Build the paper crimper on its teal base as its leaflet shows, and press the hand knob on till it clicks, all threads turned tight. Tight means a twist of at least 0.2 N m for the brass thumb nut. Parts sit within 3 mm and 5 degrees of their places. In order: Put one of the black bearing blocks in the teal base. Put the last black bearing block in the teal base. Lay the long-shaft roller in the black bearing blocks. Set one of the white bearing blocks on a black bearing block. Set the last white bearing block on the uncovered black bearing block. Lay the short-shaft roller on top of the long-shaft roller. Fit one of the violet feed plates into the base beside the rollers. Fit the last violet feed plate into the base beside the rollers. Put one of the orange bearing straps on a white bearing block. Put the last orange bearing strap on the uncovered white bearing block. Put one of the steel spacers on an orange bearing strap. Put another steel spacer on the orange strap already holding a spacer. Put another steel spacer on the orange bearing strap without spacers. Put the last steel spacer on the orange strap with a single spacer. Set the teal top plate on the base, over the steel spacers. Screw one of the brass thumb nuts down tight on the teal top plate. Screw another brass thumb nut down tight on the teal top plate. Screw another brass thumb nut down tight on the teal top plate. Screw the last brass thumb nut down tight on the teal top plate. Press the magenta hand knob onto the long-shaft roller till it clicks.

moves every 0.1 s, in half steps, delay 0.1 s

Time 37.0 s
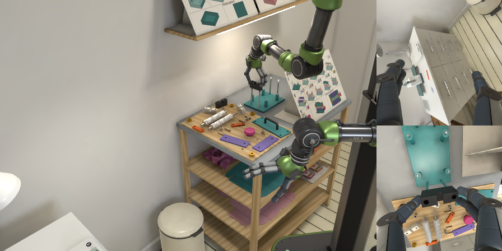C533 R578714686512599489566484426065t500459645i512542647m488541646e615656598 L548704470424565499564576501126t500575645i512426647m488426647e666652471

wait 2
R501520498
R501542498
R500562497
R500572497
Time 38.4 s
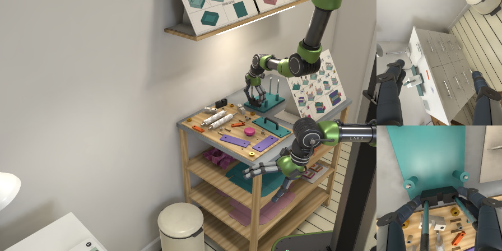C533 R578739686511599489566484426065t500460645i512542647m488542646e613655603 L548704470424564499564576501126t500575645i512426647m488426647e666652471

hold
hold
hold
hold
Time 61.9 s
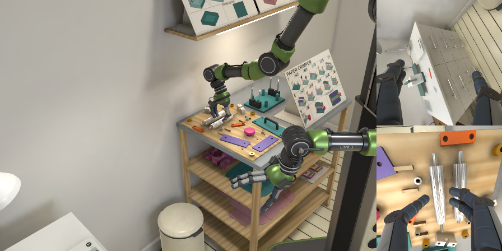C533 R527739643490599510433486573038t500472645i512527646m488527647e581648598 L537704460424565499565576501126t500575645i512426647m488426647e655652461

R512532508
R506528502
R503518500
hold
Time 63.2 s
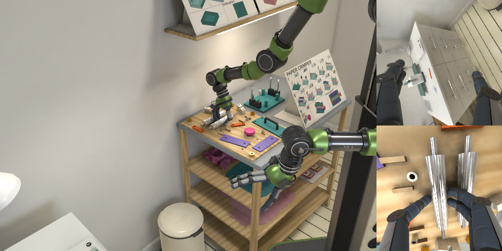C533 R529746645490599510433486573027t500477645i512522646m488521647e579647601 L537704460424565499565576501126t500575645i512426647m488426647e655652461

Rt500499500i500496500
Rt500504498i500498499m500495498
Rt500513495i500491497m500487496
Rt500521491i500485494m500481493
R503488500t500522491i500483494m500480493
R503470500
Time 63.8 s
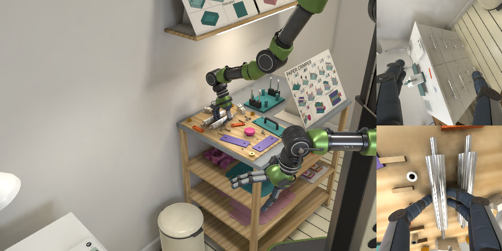C533 R529746645490599510433486573023t500480645i512520646m488520647e579647601 L537704460424565499565576501126t500575645i512426647m488426647e655652461

R508446509505500504500
R518426526512500508500
R533414544519500511500
R547408562525500517500
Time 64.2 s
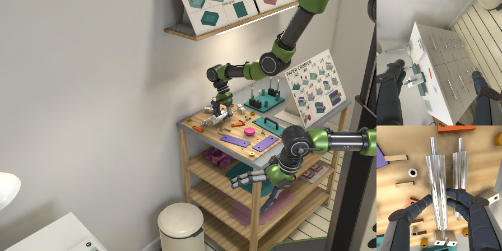C533 R530739647488599512433483573022t500480644i512520646m488520647e583650597 L537704460424565499565576501126t500575645i512426647m488426647e655652461

R561412573527500518500
R573418578528500516500
R581428580525500514500
R588436578522500511500
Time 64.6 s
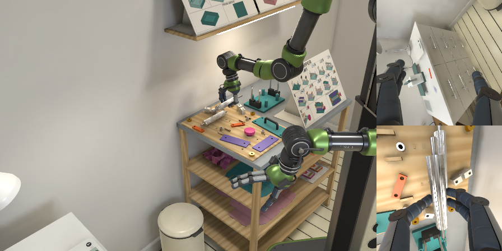C533 R539725659479594526436467569022t500480644i512520646m488519647e594654591 L537704460424564499564576501126t500575645i512426647m488426647e655652461

R594444578518500507500
R602450575513500503500
R608456574509500502500
R612462572506502500500
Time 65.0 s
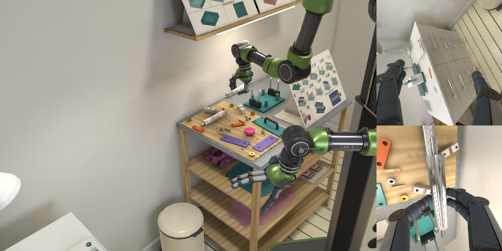C533 R552716671474590535438457565022t500480644i512520646m488519647e600655589 L537704460424565499565576501126t500575645i512426647m488426647e655652461

R613468571501502498500
R614476569498500496500
R616488568494500495500
R616502568488500495500
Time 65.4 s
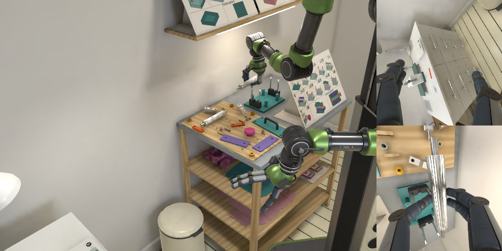C533 R572710685474589537438455564022t500480644i512520646m488519647e603654594 L537704460424564499564576501126t500575645i512426647m488426647e655652461

R607526563485500495500
R591558554483500496500
R565584538484500497500
R538598520
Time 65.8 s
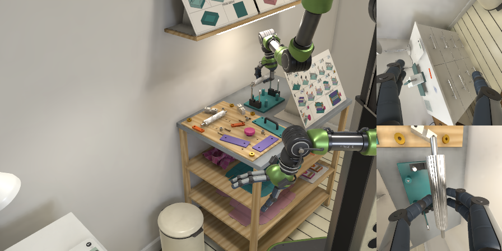C533 R588712695476592531437461567022t500480644i512520646m488519647e605650606 L537704460424564499564576501126t500575645i512426647m488426647e655652461

R519592506496500499500
R507574498498500499500
R503548497
hold
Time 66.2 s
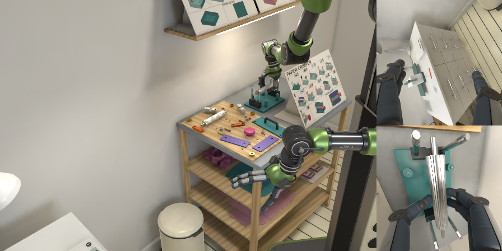C533 R595730699476594525436466569022t500480644i512520646m488519647e606646615 L537704460424564499564576501126t500575645i512426647m488426647e655652461

hold
hold
hold
R500498497
R500500497499498502500
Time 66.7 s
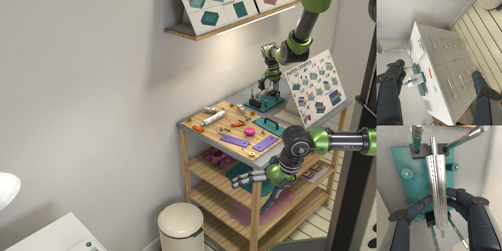C533 R595733699477594525436466569022t500480644i512520646m488519647e606646616 L537704460424564499564576501126t500575645i512426647m488426647e655652461

R498504499497498503500
R498506499497498503500
R500508500
R501508498
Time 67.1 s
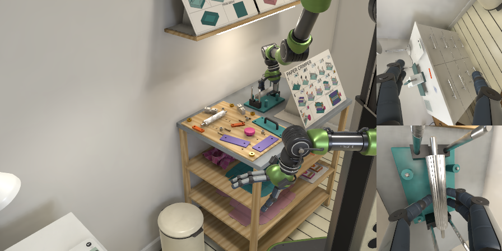C533 R595734699476594524436466569022t500480644i512520646m488519647e606645618 L537704460424564499564576501126t500575645i512426647m488426647e655652461

R501508498
R501508496
R500508497
R500510497
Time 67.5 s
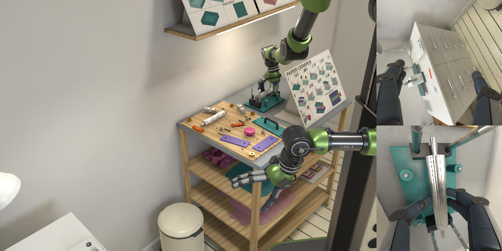C533 R595736699475594523436466569022t500480644i512520646m488519647e606644619 L537704460424564499564576501126t500575645i512426647m488426647e655652461

R501510498
R501508498
R501508498
R501508498
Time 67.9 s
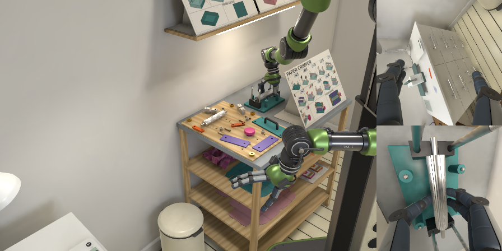C533 R595738699475594523436466569022t500480644i512520646m488519647e606643620 L537704460424564499564576501126t500575645i512426647m488426647e655652461

R503510497
hold
Rt500520492i500483494m500481492
hold
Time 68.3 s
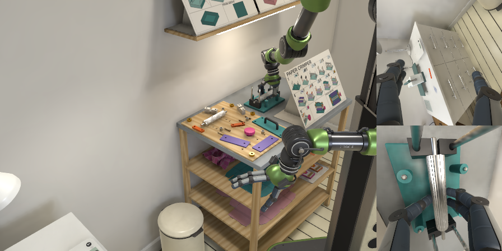C533 R595740699475594523436466569022t500480644i512520646m488520647e605642622 L537704460424564499564576501126t500575645i512426647m488426647e655652461

hold
R501500498499500502500
R501502498
hold
hold
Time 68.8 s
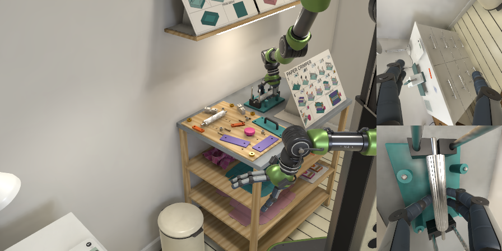C533 R595740699475594523436466569022t500480644i512520646m488519646e606642622 L537704460424564499564576501126t500575645i512426647m488426647e655652461

hold
R500504497t500515495i500487496m500485495
Rt500505499i500495499m500495499
Rt500499500i500501500m500501500
R501500498t500498500i500502500m500502500
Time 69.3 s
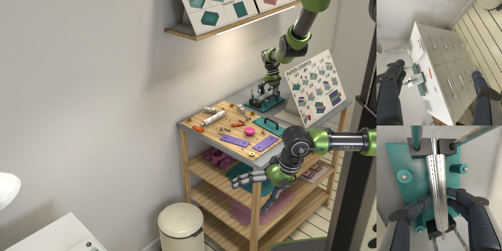C533 R595740699475594523436466569023t500480644i512520646m488520647e605642622 L537704460424564499564576501126t500575645i512426647m488426647e655652461

R501482498t500497500i500503500m500503500
R501456498t500496500i500503500m500502500
R501422498i500502500m500502500
R498396496
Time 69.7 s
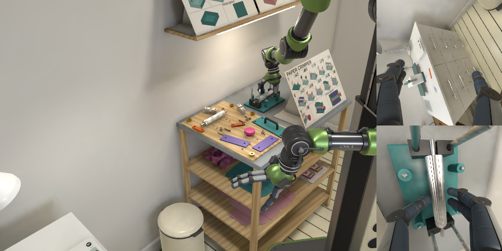C533 R595738699475594523436466569030t500477645i512523646m488523647e606643621 L537704460424564499564576501126t500575645i512426647m488426647e655652461

R494384492500494500500t500499500i500501500m500502500
R484386488500484497500t500498501m500502500
R469416481498472493500i500501500
R453450475498464490500i500501500
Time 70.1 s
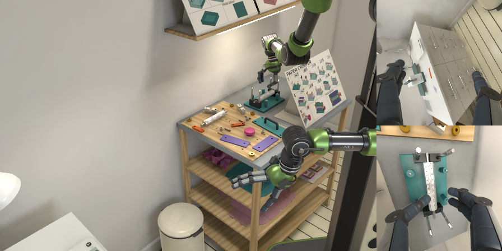C533 R593719698475594522432466565034t500474645i512525646m488526647e606647613 L538704460424564499564576501126t500575645i512426647m488426647e655652461

R440480469496458489500t500499500
R435496465498456487500i500501500
R436504461498456487500
R437508459497456485500
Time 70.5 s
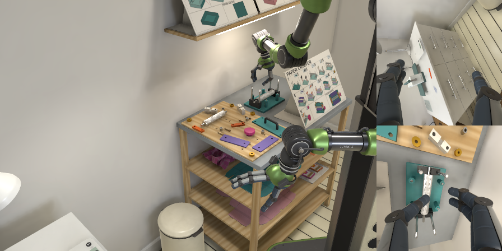C533 R584715693477596514417473548036t500473645i512526646m488526647e602648610 L537704460424564499564576501126t500575645i512426647m488426647e655652461

R439510461497456485500
R439512461497456485500
R443518462497456485500
R446522462496456483500
